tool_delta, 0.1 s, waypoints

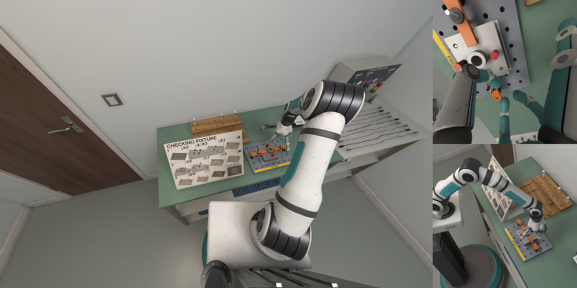R 398 744 582, 1 100 1, 83 -1 55, 30, tips 0 -23 132, 112 -36 129, 14 19 132, -14 18 132, -113 -36 129. Base. Camera 861, 0 81 59, 100 0 0

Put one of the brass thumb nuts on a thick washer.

R550492499501500499501t500501500i500500500m500500500r500500500l500500500 B500500500
